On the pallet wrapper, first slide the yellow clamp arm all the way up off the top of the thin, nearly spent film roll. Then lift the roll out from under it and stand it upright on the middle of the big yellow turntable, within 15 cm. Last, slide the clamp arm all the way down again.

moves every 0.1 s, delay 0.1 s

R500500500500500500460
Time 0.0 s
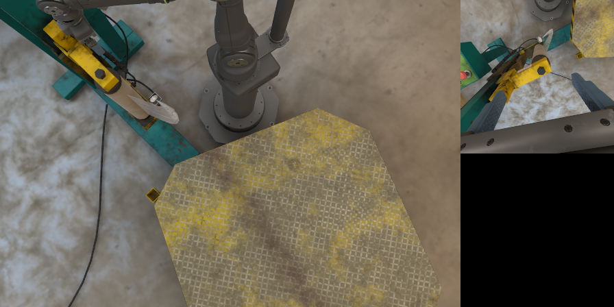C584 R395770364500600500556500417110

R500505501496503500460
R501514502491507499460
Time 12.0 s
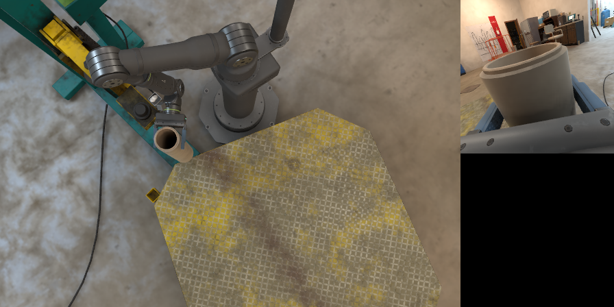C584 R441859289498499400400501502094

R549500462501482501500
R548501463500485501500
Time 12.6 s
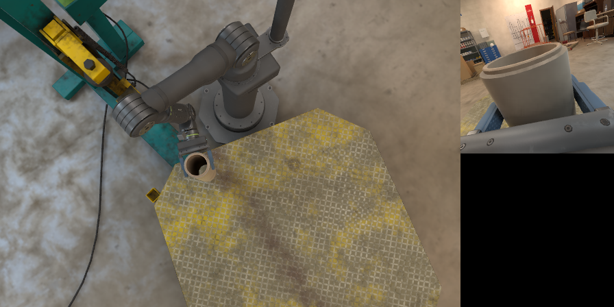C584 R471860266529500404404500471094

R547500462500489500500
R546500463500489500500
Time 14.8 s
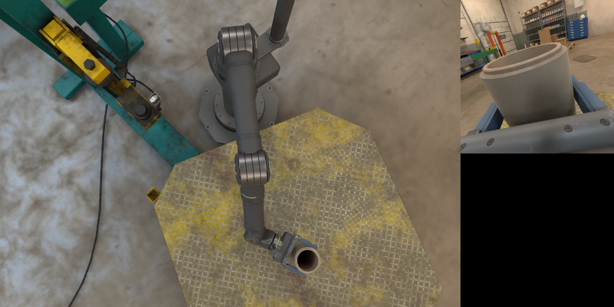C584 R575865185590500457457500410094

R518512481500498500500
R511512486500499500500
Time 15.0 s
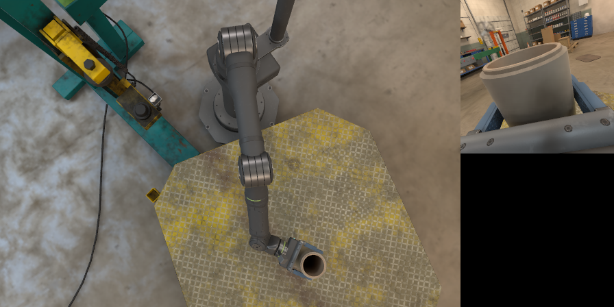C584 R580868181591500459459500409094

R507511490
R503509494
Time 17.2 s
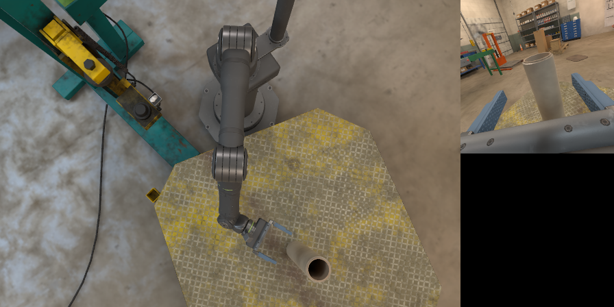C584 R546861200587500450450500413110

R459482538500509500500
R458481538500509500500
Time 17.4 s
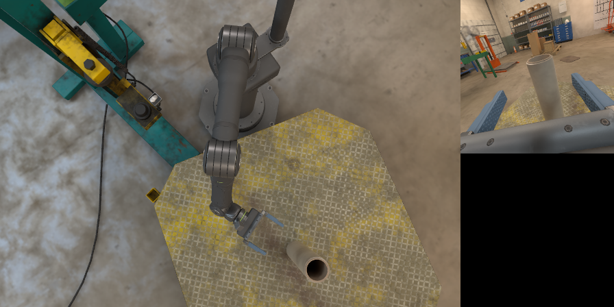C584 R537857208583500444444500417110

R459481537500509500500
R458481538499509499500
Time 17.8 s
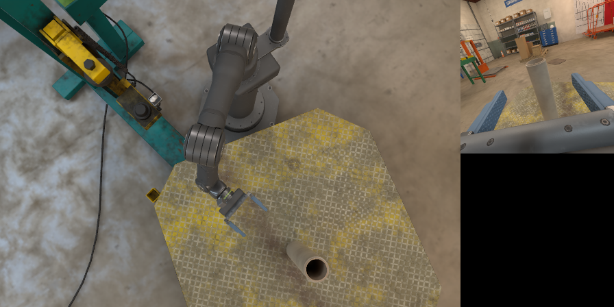C584 R519849224575500434434500425110

R458482538500509500460
R457481538500509500500
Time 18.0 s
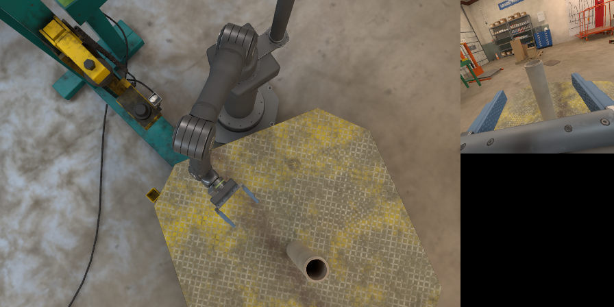C584 R510846232571500429429500429110

R458482538500509500500
R457481539499509500500
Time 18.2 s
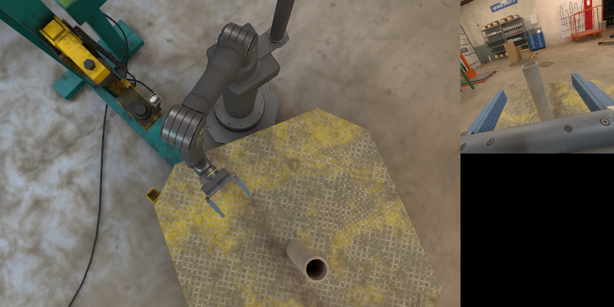C584 R502842240566500425425500434110

R458482538500509500500
R457482538500509500460
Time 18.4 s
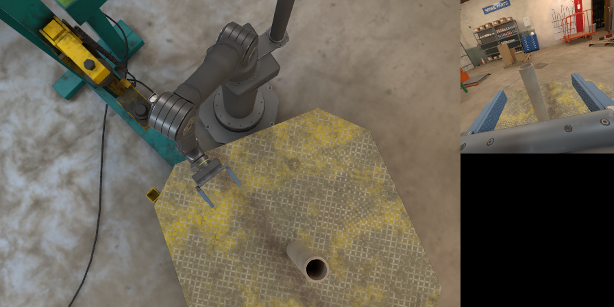C584 R493838248561500420420500439100

R457481538500509500460
R457481539500509500460
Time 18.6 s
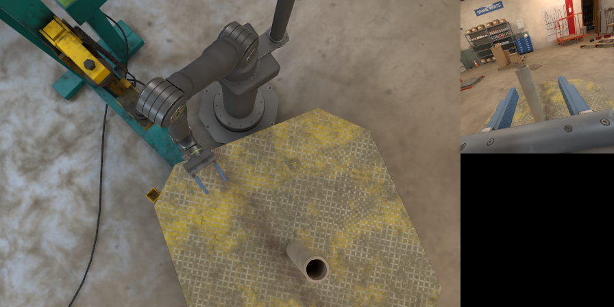C584 R484834256555500417417500445060

R457481539500509500460
R457482538500509499500
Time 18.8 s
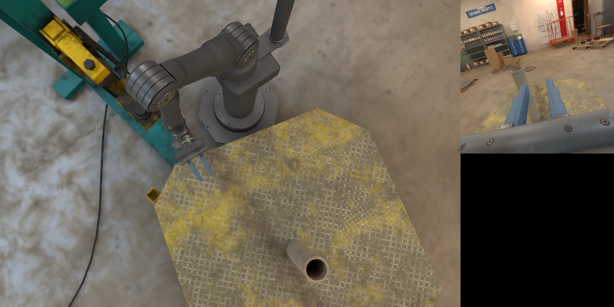C584 R475830264550500413413500450020

R457482538500510499500
R456482538500513500500
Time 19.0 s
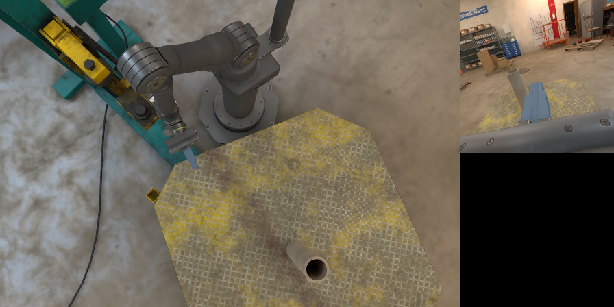C584 R466826272544500410410500456000

R455482538500516500500
R454482537500519500500
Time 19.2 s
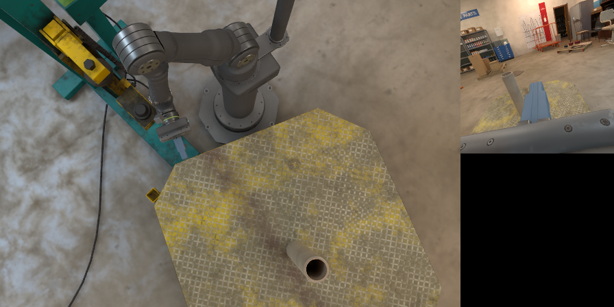C584 R457823280536500407407500464000

R454482538500520500500
R454482539500521500500
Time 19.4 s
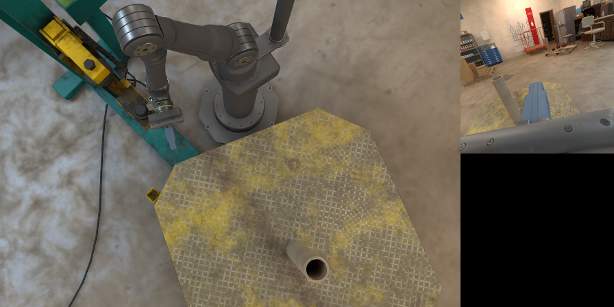C584 R448819288523500403403500477000

R454482538500521500500
R453481539499521500500
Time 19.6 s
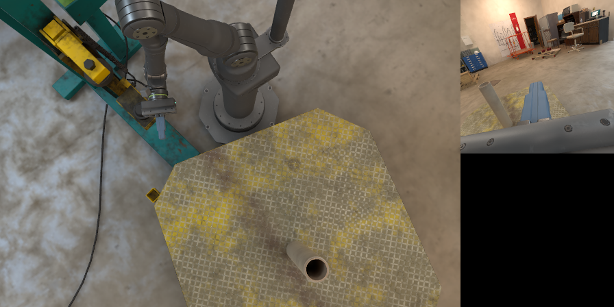C584 R439815296509500400400500491000

R453482539499520500500
R453482541500521500500
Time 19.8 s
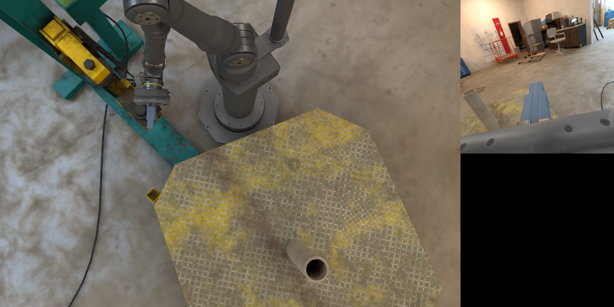C584 R429811304494500400400500506000

R453482541500521500500
R454482541500521500500
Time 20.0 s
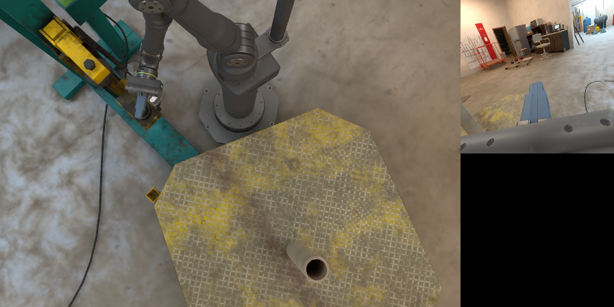C584 R419807312479500402402500521000

R452482542500522500500
R453484541500521500500
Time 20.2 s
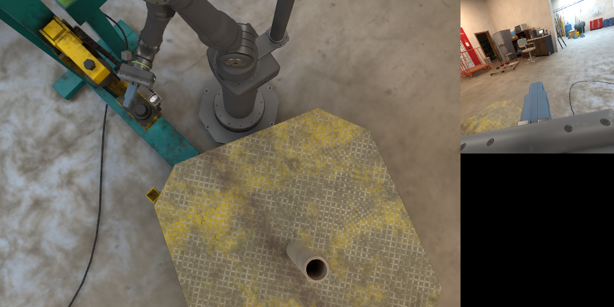C584 R410804321465500406406500535000

R452486543500520500500
R453490542500518500500
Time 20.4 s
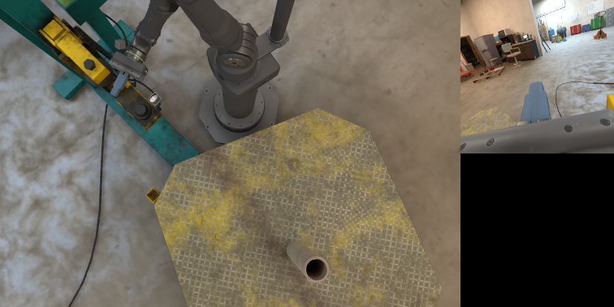C584 R400800330452500412412500548000

R455493540500515500500
R461496535500512500500
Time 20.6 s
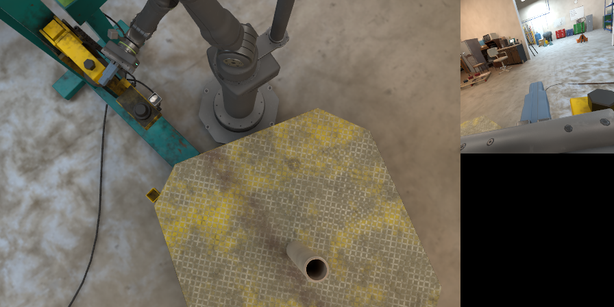C584 R391798338441500419419500559000

R471497526500509500500
R483499514500506500500
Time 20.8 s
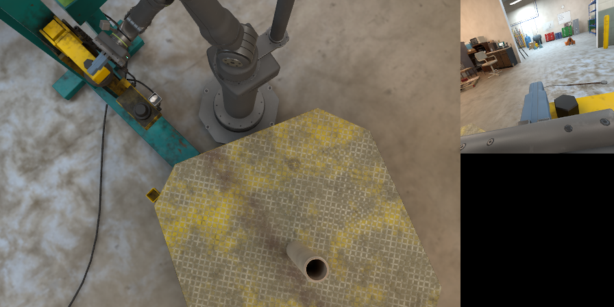C584 R383797346434500424424500566000

hold
hold
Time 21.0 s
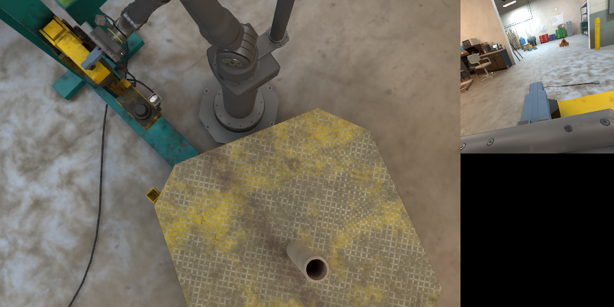C584 R379797349431500428428500569000

R500500500
R499500501
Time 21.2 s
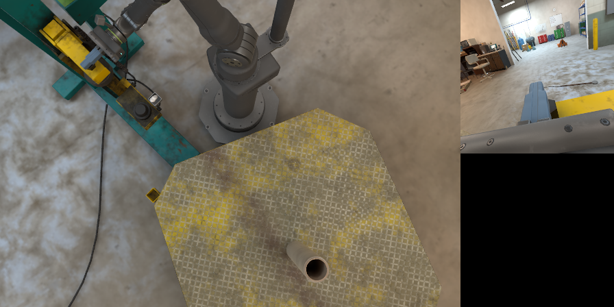C584 R379797350431500428428500569000

R492500507
R485502514
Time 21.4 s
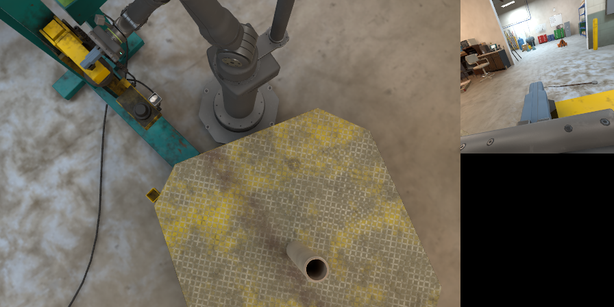C584 R378797350431500428428500569000

R479508519
R478515520
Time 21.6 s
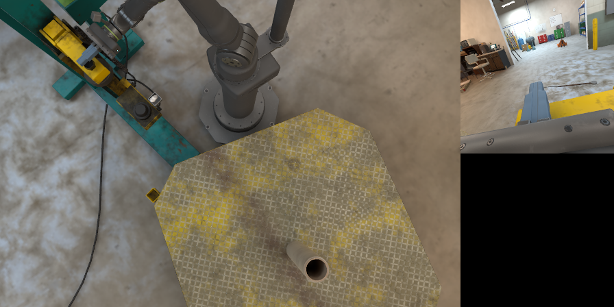C584 R374797353431500428428500569000

R485522514
R494527506
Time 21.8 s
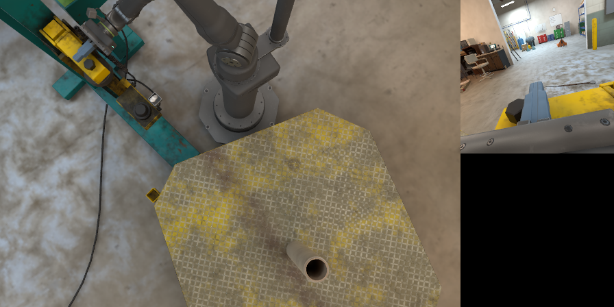C584 R370801357431500428428500569000

R499532501
R500536500
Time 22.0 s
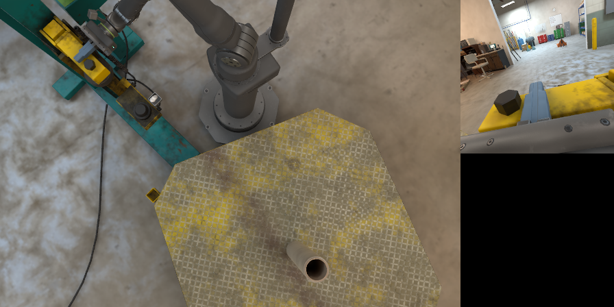C584 R369807358431500428428500569000

R500539500
R500540500
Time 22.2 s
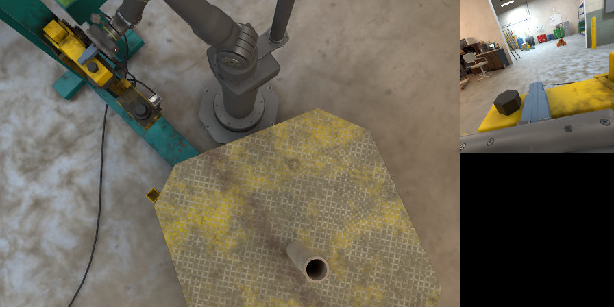C584 R369814358431500428428500569000

R500536499
R500531499
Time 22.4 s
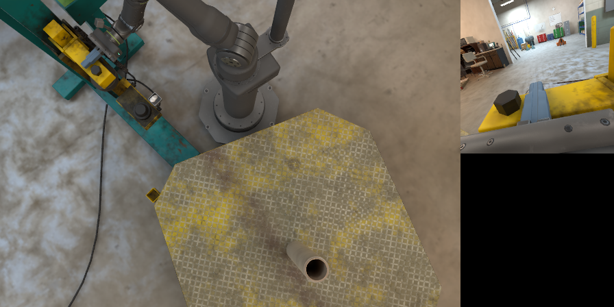C584 R369822358431500428428500569000

R500524499
R500517500
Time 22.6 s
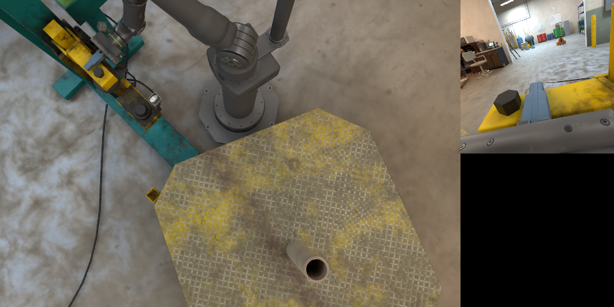C584 R369828358431500428428500569000

R500508500
hold
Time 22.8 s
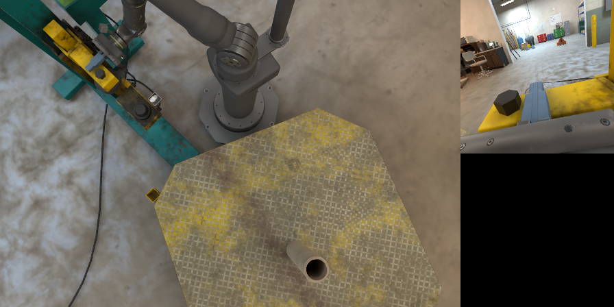C584 R369830358431500428428500569000

hold
R503495503
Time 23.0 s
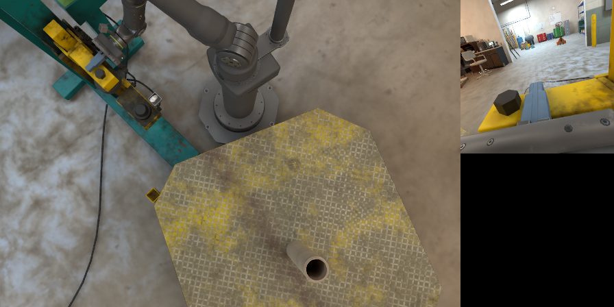C584 R369830358431500428428500569000

R507485507500500500540
R516475517500500501540
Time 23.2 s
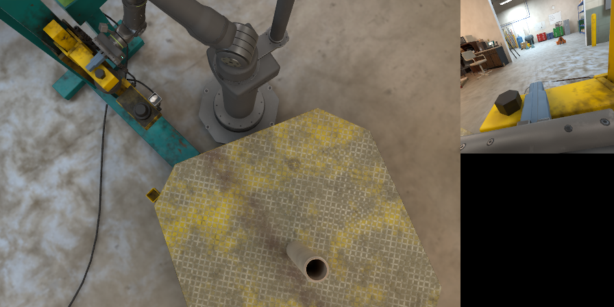C584 R370829359431500428428500569000

R525472525500500500540
R532478532499500500540
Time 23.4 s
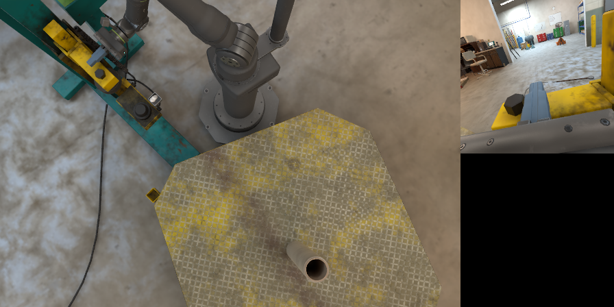C584 R374823363431500428428500569005

R533486533500500500540
R527491529500500500540
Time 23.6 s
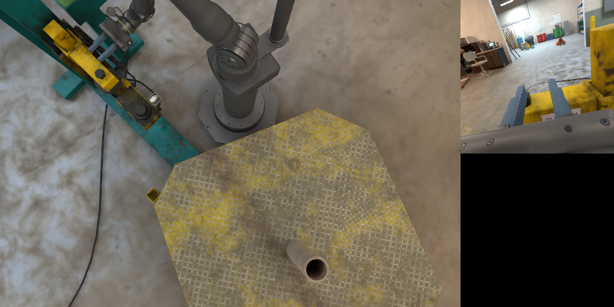C584 R381819370430500428428500570049

R519494520500499500540
R510497510499499500534
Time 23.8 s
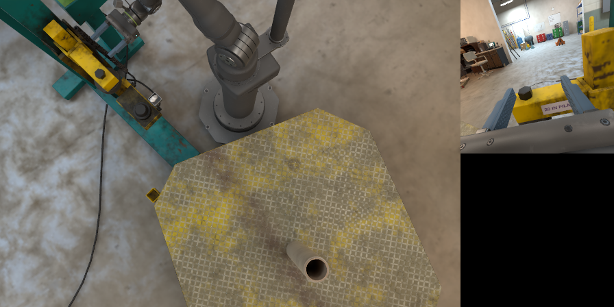C584 R386818375430500428428500570087

R504499503
R500500499500500500500
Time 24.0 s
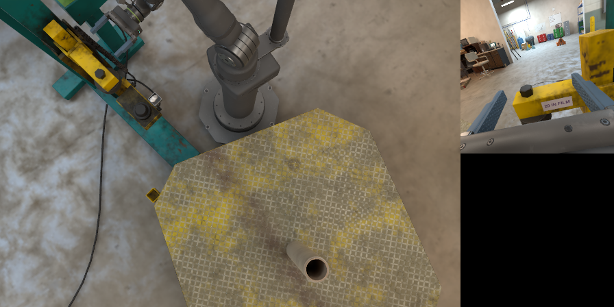C584 R387817377431500428428500569110

R500500500
hold
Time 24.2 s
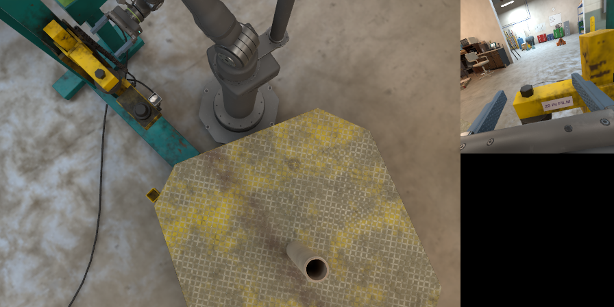C584 R387817377431500428428500569110

hold
hold
